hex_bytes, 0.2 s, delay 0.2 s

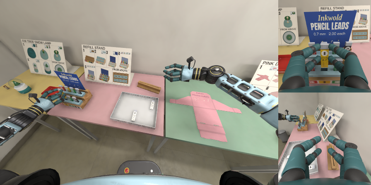R 162 334 443, -86 26 44, 44 -5 90, 16, tips 19 -16 131, 19 16 131, -19 16 132, -19 -16 131. L -514 458 390, 22 15 96, 97 3 -22, 18, tips 18 17 131, 19 -17 131, -19 -17 131, -19 17 131. Base. Head 1 49. Camera 583, 0 76 65, 100 0 0

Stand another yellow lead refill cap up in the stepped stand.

800800800800800800DB18008008008008008008008008008008008008037F77FE800800800F84800800800800800800800800800800800800800800800800800
